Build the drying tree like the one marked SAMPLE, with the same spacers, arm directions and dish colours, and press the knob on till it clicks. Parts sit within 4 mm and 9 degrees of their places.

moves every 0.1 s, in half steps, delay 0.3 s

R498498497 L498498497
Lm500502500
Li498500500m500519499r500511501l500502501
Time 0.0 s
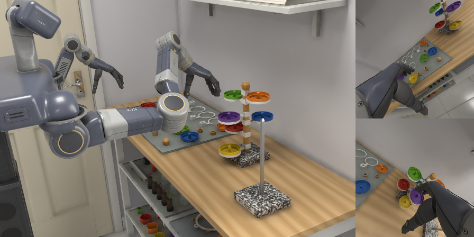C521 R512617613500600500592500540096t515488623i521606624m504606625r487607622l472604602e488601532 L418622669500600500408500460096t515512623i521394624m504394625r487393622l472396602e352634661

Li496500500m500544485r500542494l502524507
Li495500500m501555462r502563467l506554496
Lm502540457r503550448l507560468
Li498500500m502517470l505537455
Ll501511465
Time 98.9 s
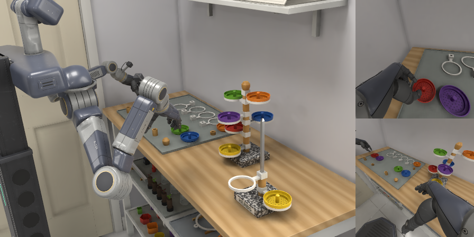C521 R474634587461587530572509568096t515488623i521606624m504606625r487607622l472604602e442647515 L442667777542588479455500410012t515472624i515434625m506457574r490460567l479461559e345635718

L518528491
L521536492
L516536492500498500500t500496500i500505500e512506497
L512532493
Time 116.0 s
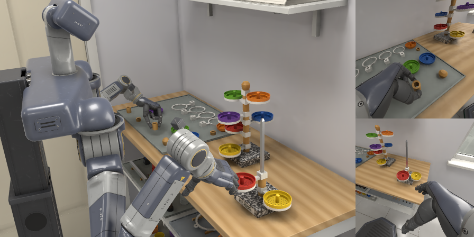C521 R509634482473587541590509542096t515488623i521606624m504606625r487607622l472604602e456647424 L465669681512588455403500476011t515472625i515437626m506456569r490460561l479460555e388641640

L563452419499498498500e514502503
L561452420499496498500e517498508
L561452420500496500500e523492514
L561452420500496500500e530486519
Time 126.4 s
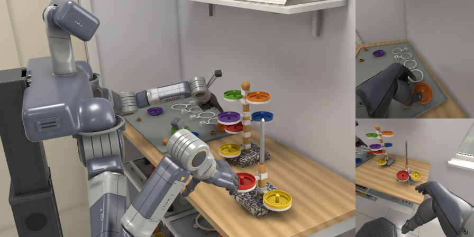C521 R509634481473587541590509542096t515488623i521606624m504606625r487607622l472604602e456647424 L534657682557579523536500407021t514479624i515428625m506457574r490460566l479461560e438632646

B500503500
B500510501
B499521502
B498532503
B498542504
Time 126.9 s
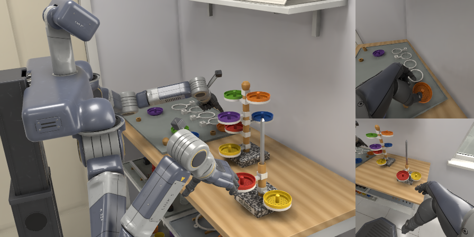C521 R509634482473587541590509542096t515488623i521606624m504606625r487607622l472604602e456647426 L534657682557579523537500407021t514479624i515428625m506457574r490460566l479461560e437632647

B498550506
B498556506
B498561506
B497564507
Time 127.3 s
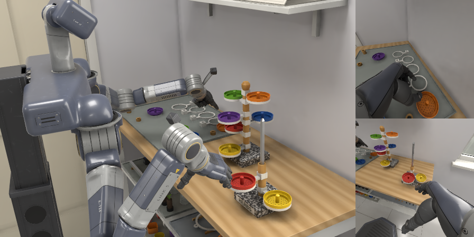C521 R504634497472587541590508543096t515488623i521606624m504606625r487607622l472604602e451647442 L527657698557579523538500407021t514479624i515428625m506457574r490460566l479461560e430632664

B497566507
B497565507
B498563507
B498558506
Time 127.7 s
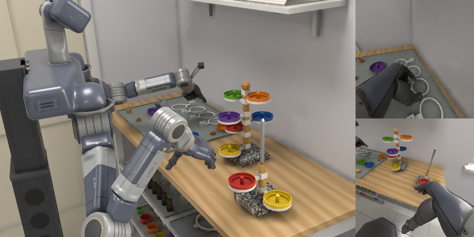C521 R496634524471587540589509545096t515488623i521606624m504606625r487607622l472604602e443647469 L514657726556579524539500408021t514479624i515428625m506457574r490460566l479461560e417632690

B498552505
B498544505
B498535504
B499525503
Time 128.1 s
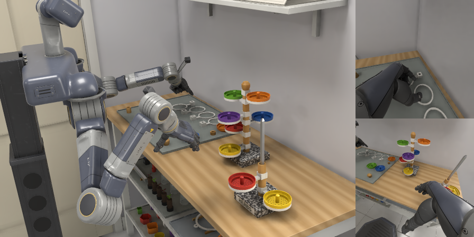C521 R486634552471587539588509546096t515488623i521606624m504606625r487607622l472604602e435647494 L501657754556579525541500409021t514479624i515428625m506457574r490460566l479461560e405632714

B499515501
hold
hold
hold
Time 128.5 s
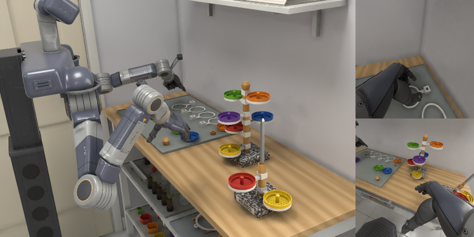C521 R481634566470587539588509547096t515488623i521606624m504606625r487607622l472604602e431647505 L493657768556579526542500409021t514479624i515428625m506457574r490460566l479461560e399632725

hold
hold
L505516508
L518532510
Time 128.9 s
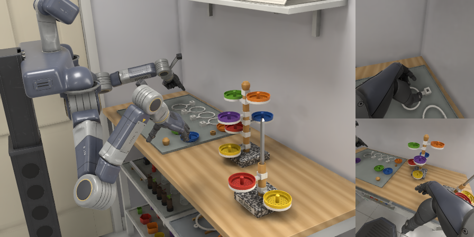C521 R481634565470587540588509547096t515488623i521606624m504606625r487607622l472604602e431647505 L494657767556579526542500409021t514479624i515428625m506457574r490460566l479461560e400632725

L527546514
L530548514
L522540512500498500500
L512528509
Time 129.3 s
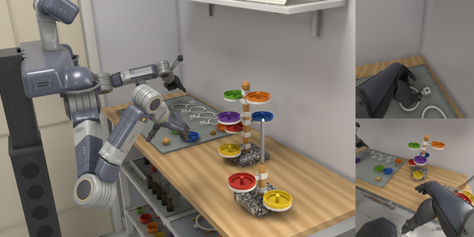C521 R481634566470587539588509547096t515488623i521606624m504606625r487607622l472604602e431647505 L496662769556579526542500409021t514479624i515428625m506457574r490460566l479461560e403633723

L506514506
L503504501
hold
hold
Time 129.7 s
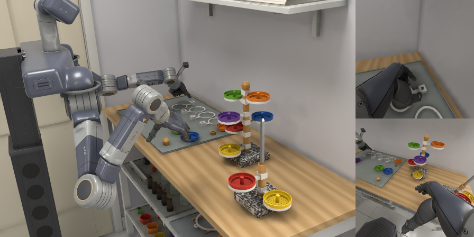C521 R481634566470587539588509547096t515488623i521606624m504606625r487607622l472604602e431647505 L501670772555579526543500410021t514479624i515428625m506457574r490460566l479461560e407634721

hold
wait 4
L505512508
L513526518e520492495
L518534517
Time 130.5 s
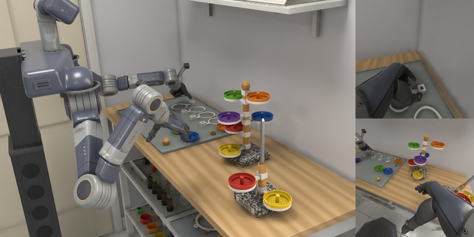C521 R481634566470587539588509547096t515488623i521606624m504606625r487607622l472604602e431647505 L501670772555579526543500410021t514479624i515428625m506457574r490460566l479461560e407634721

L515534512
L508530505
L504524502t501495500i500504500
L500516500i500505500
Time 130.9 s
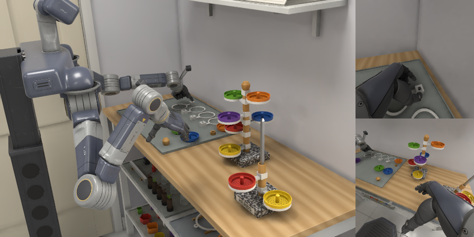C521 R481634566470587539588509547096t515488623i521606624m504606625r487607622l472604602e431647505 L505676775555579526543500410021t514479624i515428625m506457574r490460566l479461560e412633719

L499508498t500495500i500505500
Lt500495500i500505500
Lt500496500i500505500
L498498501t500495500i500506500
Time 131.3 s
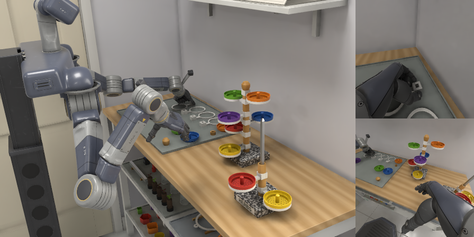C521 R481634566470587539588509547096t515488623i521606624m504606625r487607622l472604602e431647505 L506681775555579526543500410015t515474624i515431626m506457574r490460566l479461560e413635718

Lt500498499i500504499
Lt501490497i502510497m500500498r500500498l500500498
Lt502483494i503516494m500500497r500500497l500500497
Lt502481494i503517494m500500497r500500497l501500497
